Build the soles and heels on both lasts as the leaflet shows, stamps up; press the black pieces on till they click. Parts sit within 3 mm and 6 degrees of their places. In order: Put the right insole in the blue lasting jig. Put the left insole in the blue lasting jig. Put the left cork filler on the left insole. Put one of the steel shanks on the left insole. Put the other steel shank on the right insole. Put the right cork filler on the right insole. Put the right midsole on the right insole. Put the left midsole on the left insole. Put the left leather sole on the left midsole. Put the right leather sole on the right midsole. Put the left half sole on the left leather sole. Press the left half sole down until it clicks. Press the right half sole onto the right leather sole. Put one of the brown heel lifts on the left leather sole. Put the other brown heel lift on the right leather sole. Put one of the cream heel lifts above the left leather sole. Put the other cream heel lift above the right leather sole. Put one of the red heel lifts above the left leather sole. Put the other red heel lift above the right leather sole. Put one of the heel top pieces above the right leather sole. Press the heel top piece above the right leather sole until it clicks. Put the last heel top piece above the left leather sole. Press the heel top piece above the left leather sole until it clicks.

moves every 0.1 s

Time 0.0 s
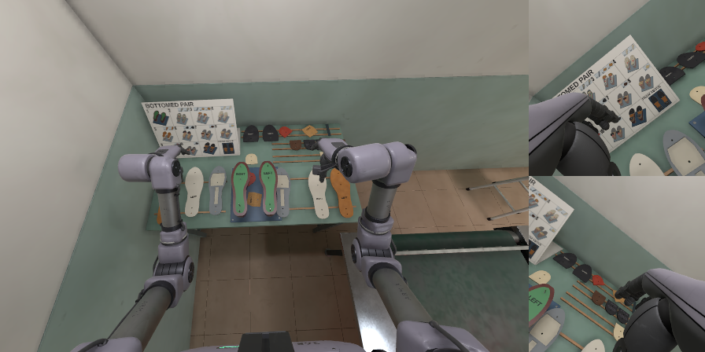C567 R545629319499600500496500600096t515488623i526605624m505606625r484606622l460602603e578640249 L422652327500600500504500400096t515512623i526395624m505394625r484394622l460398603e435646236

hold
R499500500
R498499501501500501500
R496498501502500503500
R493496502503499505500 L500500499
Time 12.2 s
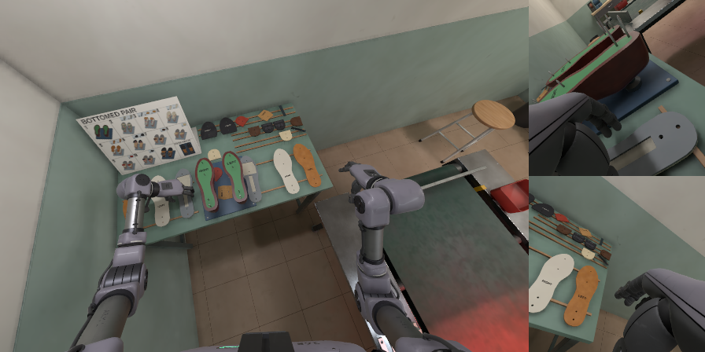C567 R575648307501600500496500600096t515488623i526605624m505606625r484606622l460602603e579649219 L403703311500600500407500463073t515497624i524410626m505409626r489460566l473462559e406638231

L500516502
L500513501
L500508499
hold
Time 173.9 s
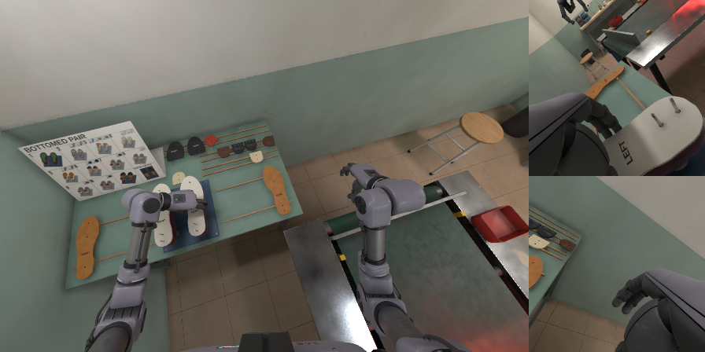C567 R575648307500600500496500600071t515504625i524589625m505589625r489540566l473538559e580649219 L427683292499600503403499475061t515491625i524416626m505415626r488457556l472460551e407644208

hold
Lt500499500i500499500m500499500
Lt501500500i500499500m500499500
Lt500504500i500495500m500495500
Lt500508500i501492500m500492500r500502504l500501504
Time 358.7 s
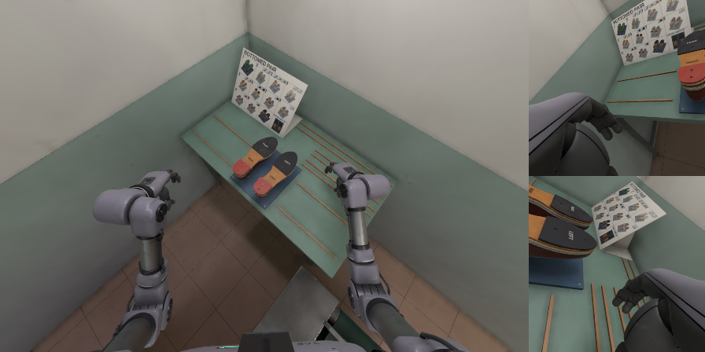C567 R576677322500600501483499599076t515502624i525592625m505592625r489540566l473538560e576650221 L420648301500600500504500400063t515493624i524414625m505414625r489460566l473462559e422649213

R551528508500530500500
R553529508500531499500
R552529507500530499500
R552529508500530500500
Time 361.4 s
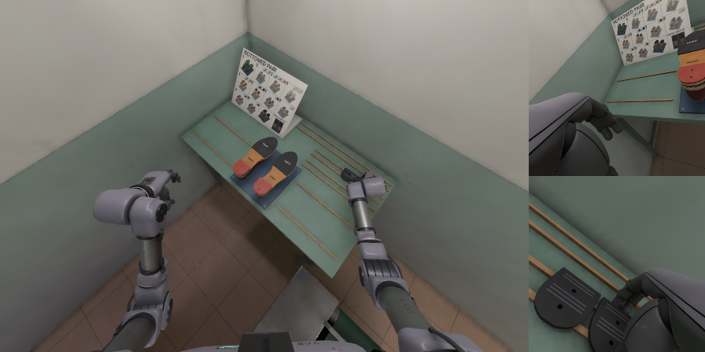C567 R621708330500600500568500573070t515504624i524589625m505589625r489540566l473538560e583645234 L420648301500600500504500400063t515493624i524414625m505414625r489460566l473462559e422649213

Rt500505500i500495500m500495500
Rt500505500i500495500m500495500
Rt499500500i500495500m500495500
Rt500505500i500498500m500498500
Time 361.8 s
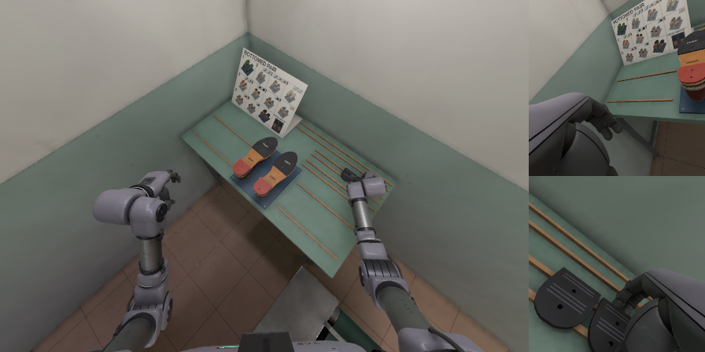C567 R621708330500600500568500573063t515506624i524585625m505585625r489540566l473538560e583645234 L420648301500600500504500400063t515493624i524414625m505414625r489460566l473462559e422649213

Rt501515499i500495500m500495499r500500498l500500498
Rt502525498i499491500m500492499r500500497
Rt502525497i499489499m500490498l500500497
Rt501525497i499487499m500487498r500500497
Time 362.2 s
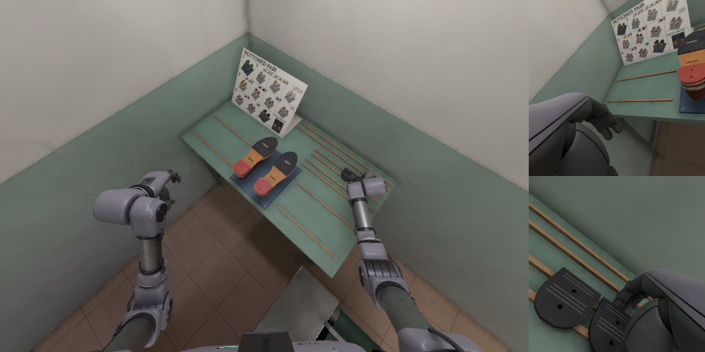C567 R621708330500600500568500573061t515509624i524585625m505585625r489540564l473538558e583645234 L420648301500600500504500400063t515493624i524414625m505414625r489460566l473462559e422649213

Ri499486499r500500497l500500498
Rl500500498
Rt502524497i499487499r500500497l500500498
R500498500
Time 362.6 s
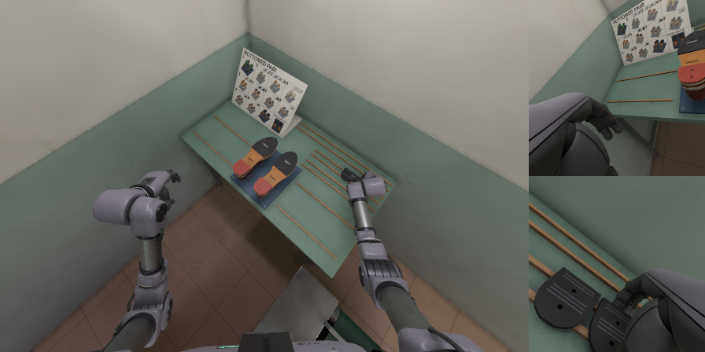C567 R621708330500600500568500573060t514509624i524584625m505585625r489540560l473538555e583645234 L420648301500600500504500400063t515493624i524414625m505414625r489460566l473462559e422649213

R497489501500502500500t503525497r500501497l500501498
R492477502500504500500
R481464505500508500500
R471456507500513500500r500501499l500501498
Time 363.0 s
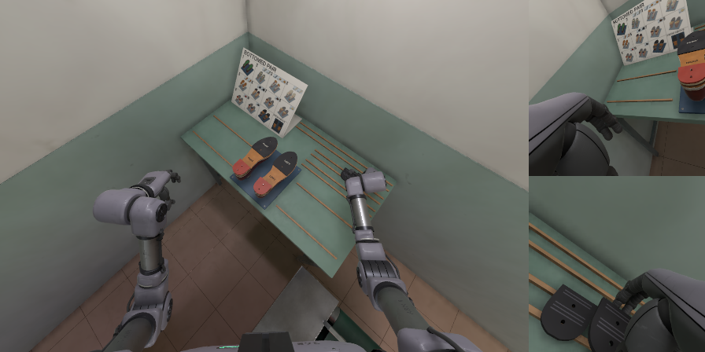C567 R616697331500600500574500567060t515509624i524584625m505585625r488541557l473539553e581645234 L420648301500600500504500400063t515493624i524414625m505414625r489460566l473462559e422649213

R465452509500516500500
R464451509499516500500
R467455508499515500500r500501499l500501499
R471462508499513500500
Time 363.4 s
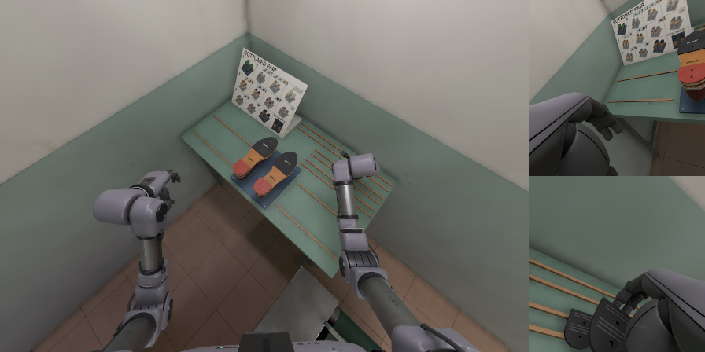C567 R602678334500600500587500549060t515509624i524584625m505585625r488542556l472540551e570645241 L420648301500600500504500400063t515493624i524414625m505414625r489460566l473462559e422649213

R479473505499510500500
R486482504500507500500
R493491502
hold
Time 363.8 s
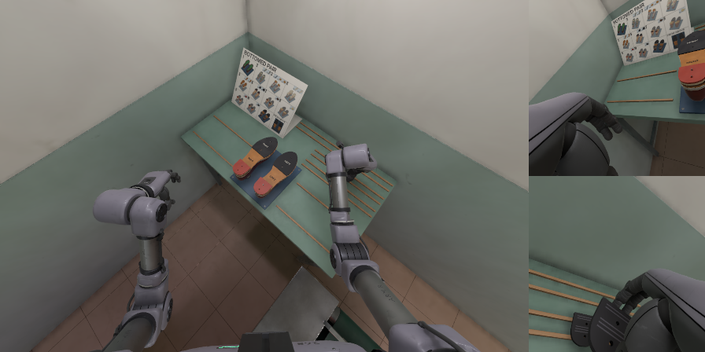C567 R597671336500600500591500542060t515509624i524584625m505585625r488543556l472540551e563644246 L420648301500600500504500400063t515493624i524414625m505414625r489460566l473462559e422649213

hold
hold
B500503503
B499512510
B497524520
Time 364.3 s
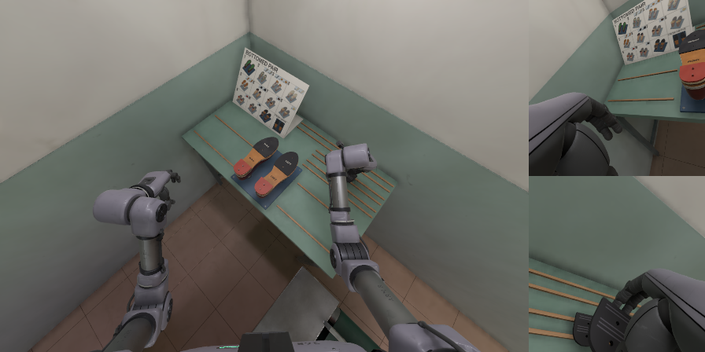C567 R597671336501600500591499542060t515509624i524584625m505585625r488543556l472540551e561644247 L420648301500600500504500400063t515493624i524414625m505414625r489460566l473462559e421649212

B494537530
B492548540
B491556547
B490561551
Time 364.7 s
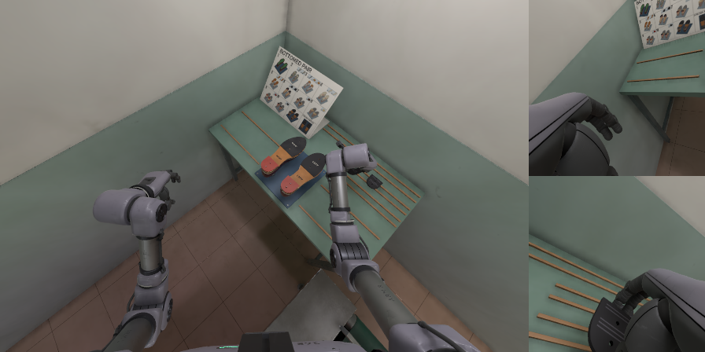C567 R597671336500600500591500542060t515509624i524584625m505585625r488543556l472540551e559644247 L420648301500600500504500400063t515493624i524414625m505414625r489460566l473462559e418649210

B489564554
B488566556
B488564554
B490559549
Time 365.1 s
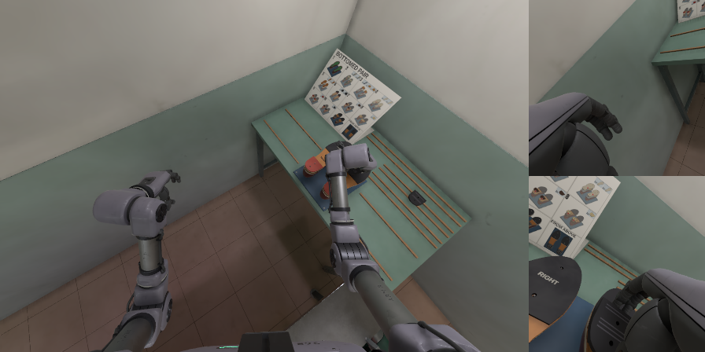C567 R596671336500600500591500542060t515509624i524584625m505585625r488543556l472540551e563644247 L420648301500600500504500400063t515493624i524414625m505414625r489460566l473462559e422649212

B492550541
R504499500500500500500 B493540534
B495530525
B498516514
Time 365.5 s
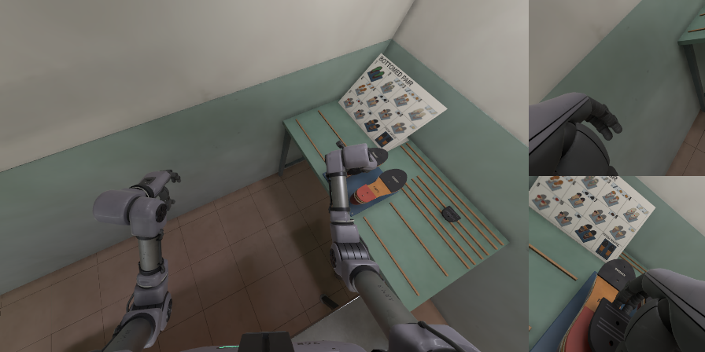C567 R596672335500600499591500542060t515509624i524584625m505584625r488543556l472540551e563644247 L420648301500600500504500400063t515493624i524414625m505414625r489460566l473462559e422649212

hold
hold
hold
hold
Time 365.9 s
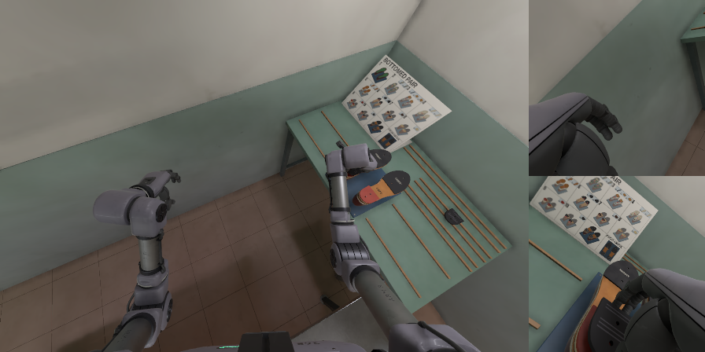C567 R597671336501600500591500542060t515509624i524584625m505584625r488543556l472540551e563644247 L420648301500600500504500400063t515493624i524414625m505414625r489460566l473462559e422649212

hold
hold
hold
R498504501
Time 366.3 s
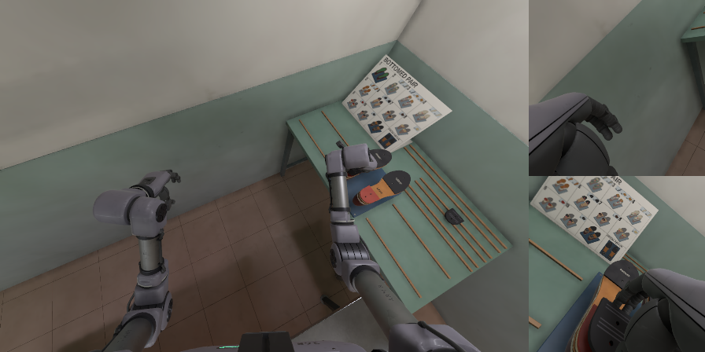C567 R597671336500600500591500542060t515509624i524584625m505584625r488543556l472540551e563644247 L420648301500600500504500400063t515493624i524414625m505414625r489460566l473462559e422649213

R497508501500499501500
R498508501
R500506500
R500504500
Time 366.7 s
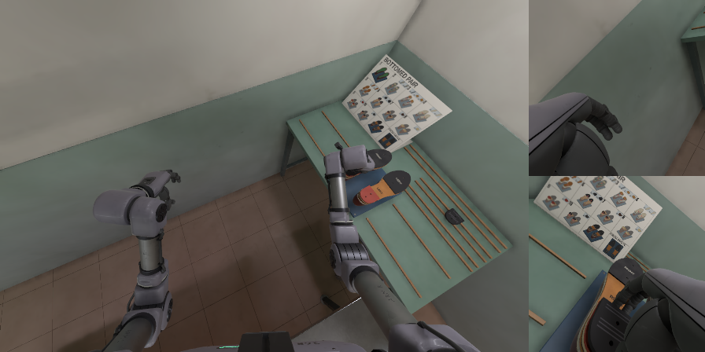C567 R596674336499600500590501543060t515509624i524584625m505584625r488543556l472540551e563644246 L420648301500600500504500400063t515493624i524414625m505414625r489460566l473462559e422649213

hold
hold
hold
Rt501513499i500494500m500494499
Rt500501500i500500501m500499500
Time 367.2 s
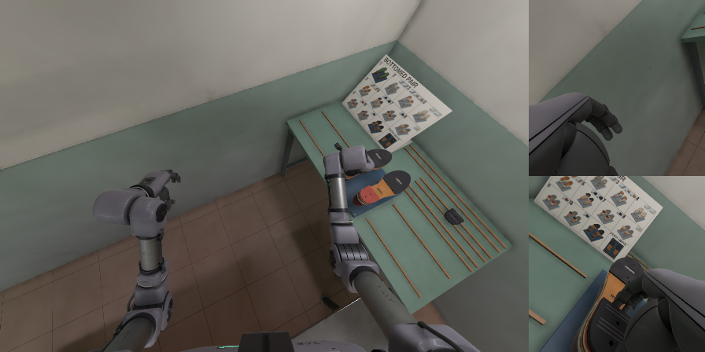C567 R596675336500600500590501543061t515509624i524585625m505585625r488543556l472540551e562644246 L420648301500600500504500400063t515493624i524414625m505414625r489460566l473462559e422649213

Rt500499500i500501500m500501500
hold
Rt500499500i500500499m500501500
Ri500501500m500501500
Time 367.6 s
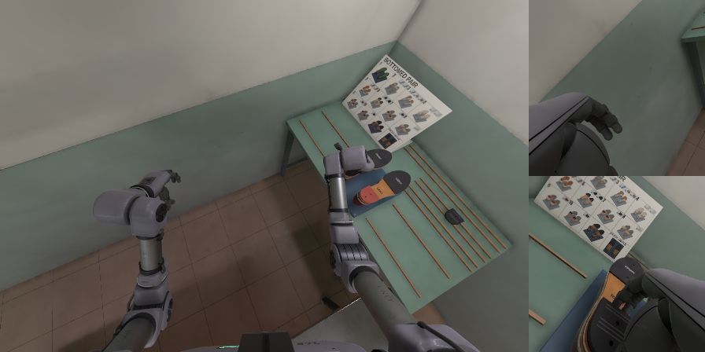C567 R596675336499600500590501543065t515507624i524586625m505587625r488543556l472540551e562644246 L420648301500600500504500400063t515493624i524414625m505414625r489460566l473462559e422649213

Rt500495500i500505500m500505500
Rt500494500i501507500m500506500r500498505l500499504
Ri500504500r500499505l501497505
Rt500498500m500502500r500499505l501498506
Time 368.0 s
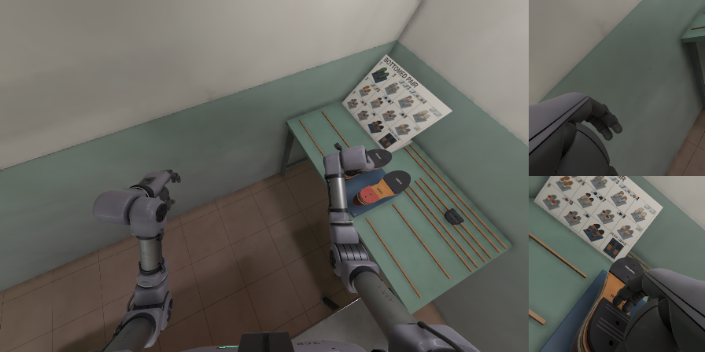C567 R596675336499600500590501543076t515501624i525592625m505592626r488541560l473538555e562644246 L420648301500600500504500400063t515493624i524414625m505414625r489460566l473462559e422649213

Rr500499505l500499504
Rr500499505l500500503
Rl500500502
hold
Rl500500501
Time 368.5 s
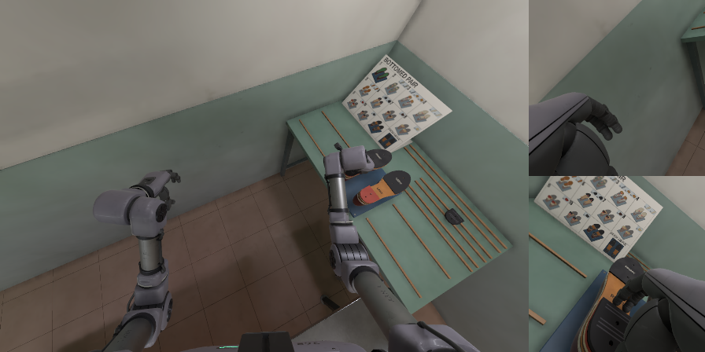C567 R596675336499600500590501543076t515501624i525592625m505593626r489540566l473538559e562644246 L420648301500600500504500400063t515493624i524414625m505414625r489460566l473462559e422649213

R500496500t500503500i500497500m500497500
R499490499t500507500i499493500m500493500
R499489498501500499500t500510500i499490500m500490500
R499493499t500511500i499489500m500489500
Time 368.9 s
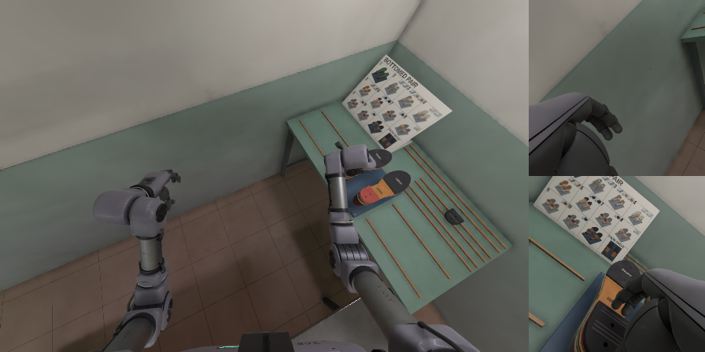C567 R596672335500600501590500543060t515509624i524584625m505584626r489540566l473538559e562644246 L420648301500600500504500400063t515493624i524414625m505414625r489460566l473462559e422649213

Rt500511500i499490500m500489500
Rt500510500i500495500m500495500
Rt500503500i500495500m500495500
Rt500503500m500497500
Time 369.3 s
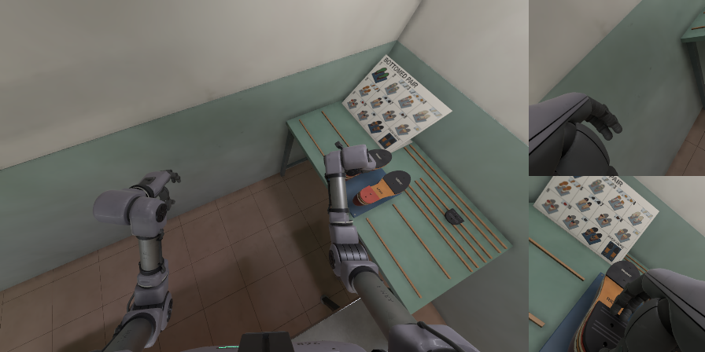C567 R595671335500600501590499543042t515518625i523575625m505576626r489540566l473538559e562644246 L420648301500600500504500400063t515493624i524414625m505414625r489460566l473462559e422649213

Ri500498500
Rt501510498i500495499m500495498r500500499l500500499
Rt500501500i500499500m500499500r500500501l500499500
R500502500l500500501
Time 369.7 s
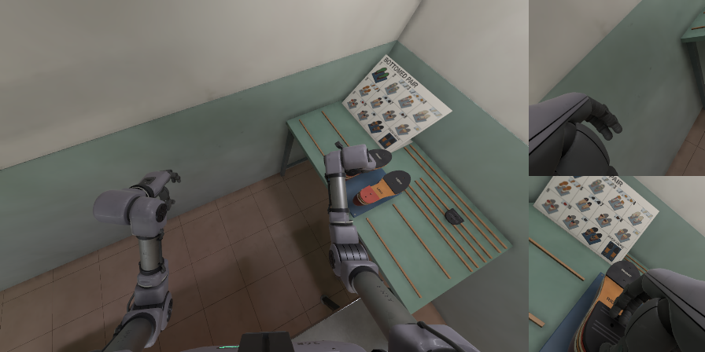C567 R595671335500600501590499543033t515524624i523572625m505572625r489540565l473537559e562644246 L420648301500600500504500400063t515493624i524414625m505414625r489460566l473462559e422649213

R500506500r500500501l500500501
R500509500
R500512499i500501500m500501500
R499516498t501500500
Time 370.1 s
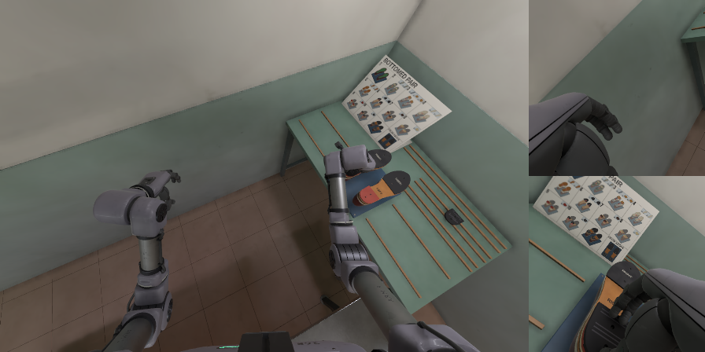C567 R596672336501600501590499543037t514519624i523571625m505571624r489540566l473537560e562644246 L420648301500600500504500400063t515493624i524414625m505414625r489460566l473462559e422649212

R499519497m500503501
R498520496t502502500i500504500
Ri500505501m500504502
R497517496498500500500t503504500m500505502
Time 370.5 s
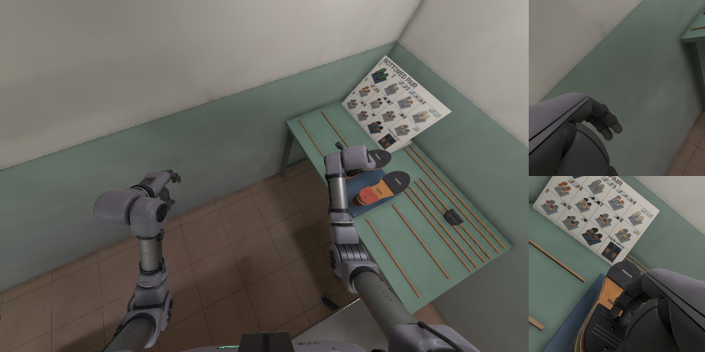C567 R596672336500600501591499542038t513517624i523570624m505570624r489540566l473537560e562644246 L420648301500600501504501400063t515493624i524414625m505414625r489460566l473462559e422649212

R497512496t503508500i500501501m500501501r500500499l500500499
R497507496t503516498i500496500m500496500r500500497l500500497
R497503496t503523495i499491498m500492497
R498501497t502517496i499492498m500494498r500500497l500500497
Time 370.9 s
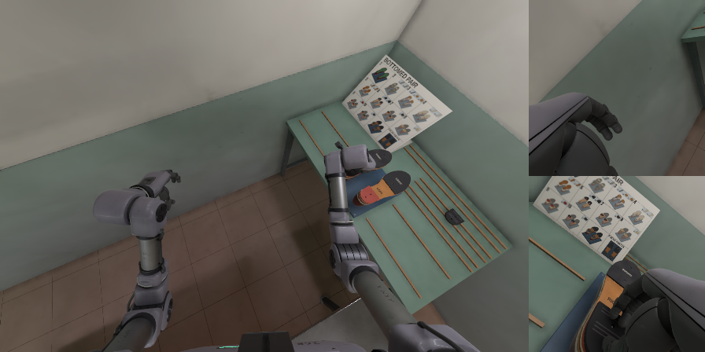C567 R596672336500600500591500542016t516535621i522566624m505565623r489540564l473537557e562644246 L420648301500600500504500400063t515493624i524414625m505414625r489460566l473462559e422649212

R499500498t500490502i500503501m500506502r500500502l500500502
Rt499483504i501510502m500509503
hold
Ri501506501
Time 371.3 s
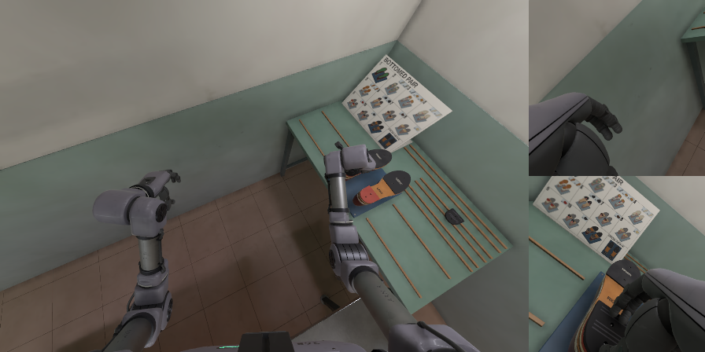C567 R596672335500600500591500542035t515522624i523573625m505573625r489540566l473537559e562644246 L420648301500600500504500400063t515493624i524414625m505414625r489460566l473462559e422649213

hold
R500499500t500498500i500503500
R500493500t500495500i501507500m500504500
R500487500t500492500i501509500m500507500
R500489500t500490500i501508500m500510500
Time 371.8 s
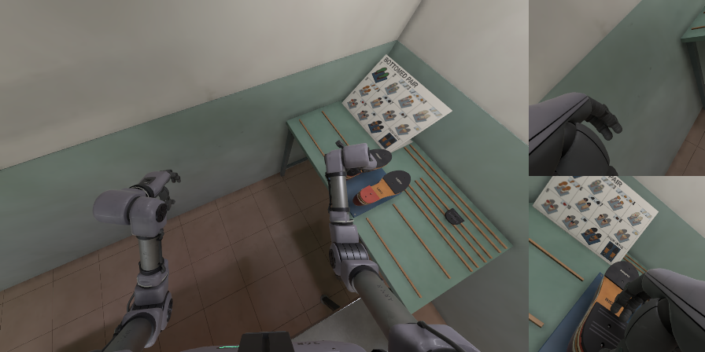C567 R596669335500600500591500542047t515517624i523580626m505577625r489540566l473537559e562644247 L420648301500600500504500400063t515493624i524414625m505414625r489460566l473462559e422649213

Rt500489500i501508500m500511500
R500500500t500489500i501508500m500511500
Rt500490500i501508500m500510500
Rm500506500
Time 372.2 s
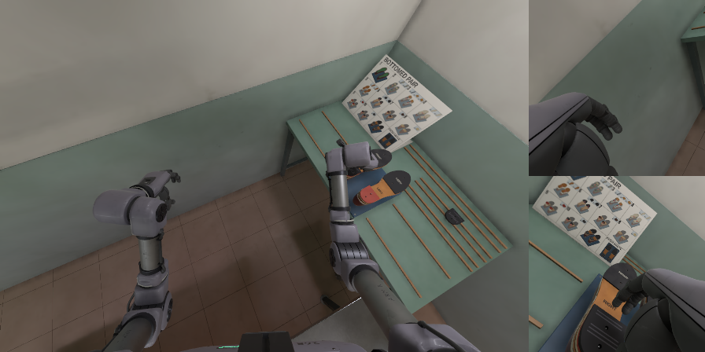C567 R596668335500600500591500542072t515503624i524591626m505591625r489540566l473537559e562644247 L420648301500600500504500400063t515493624i524414625m505414625r489460566l473462559e422649213

hold
hold
B501497497
B503488489
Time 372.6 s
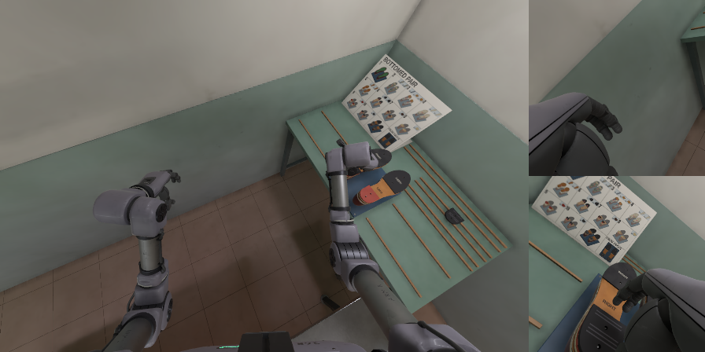C567 R595668335500600500591500542078t515500624i525593626m505593625r489540566l473537559e562643247 L420648301500600500504500400063t515493624i524414625m505414625r489460566l473462559e422649212

B506475478
B509463466
B511452456
B513443448
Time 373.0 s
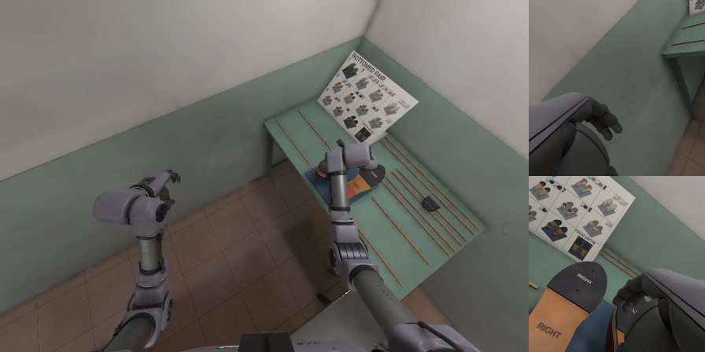C567 R595668335500600500591500542078t515500624i525593626m505593625r489540566l473537559e563644247 L420648301500600500504500400063t515493624i524414625m505414625r489460566l473462559e422649213

B514438444
B514436442
B514438443
B513442447
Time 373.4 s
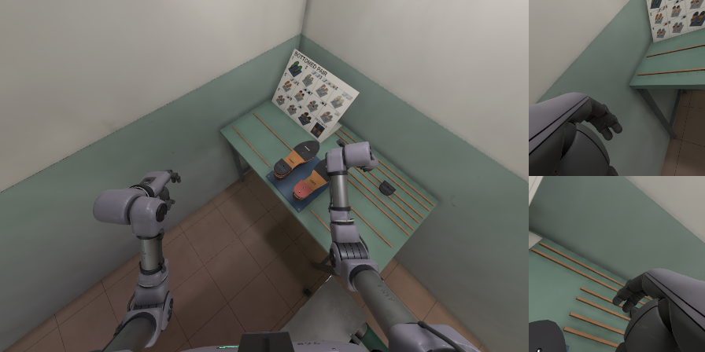C567 R596668335500600500591500542078t515500624i525593626m505593625r489540566l473537559e558644247 L420648301500600500504500400063t515493624i524414625m505414625r489460566l473462559e419649210

B512448452
B510457460
B508468470
B505480481
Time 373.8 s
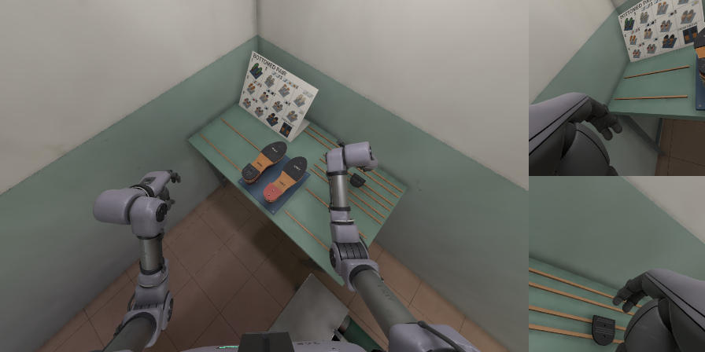C567 R596668336500600500591500543078t515500624i525593626m505593625r489540566l473537559e561644247 L420648301500600500504500400063t515493624i524414625m505414625r489460566l473462559e421649212

hold
hold
hold
hold
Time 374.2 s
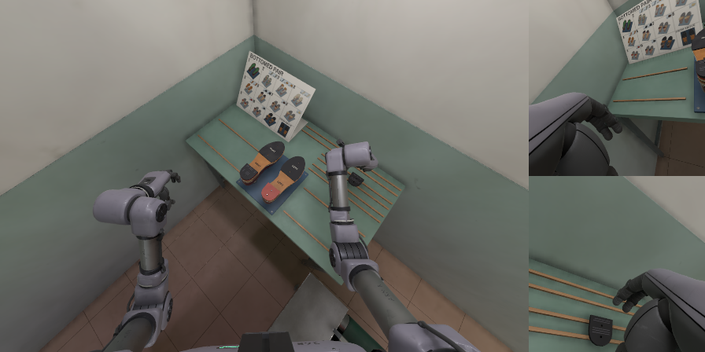C567 R595668335500600500591500542078t515500624i525593626m505593625r489540566l473537559e562643247 L420648301500600500504500400063t515493624i524414625m505414625r489460566l473462559e422649213

hold
hold
hold
R505509500500497500500
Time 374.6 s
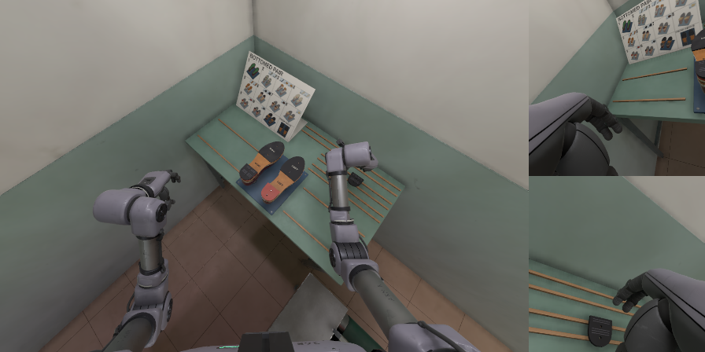C567 R596668336500600500590500543078t515500624i525593626m505593625r489540566l473537559e562644247 L420648301500600500504500400063t515493624i524414625m505414625r489460566l473462559e422649213

R512519500500494500500
R520532499500490500500
R525541499500487500500
R527545499500485500500
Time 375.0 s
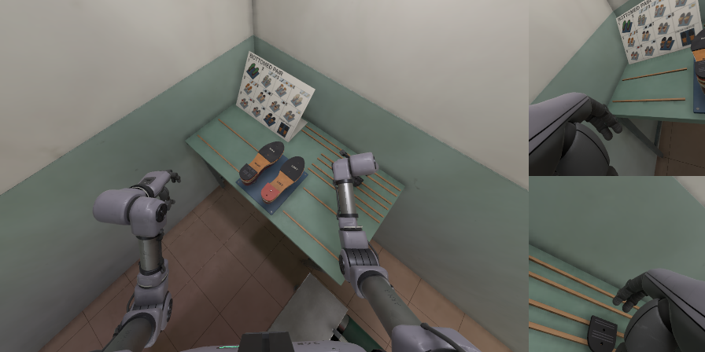C567 R603680336500600499584500554078t515500624i525593626m505593625r489540566l473537559e569645242 L420648301500600500504500400063t515493624i524414625m505414625r489460566l473462559e422649213

R528546499501484500500
R525540499501486500500
R521534499501489500500
R515525500501492500500
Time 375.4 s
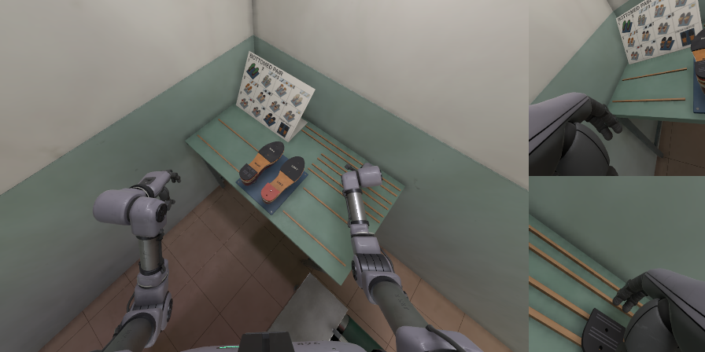C567 R614699335500600500571500571078t515500624i525593626m505593625r489540566l473537559e578645238 L420648301500600500504500400063t515493624i524414625m505414625r489460566l473462559e422649213

R510517500500495500500
R505509500500497500500
hold
hold
hold
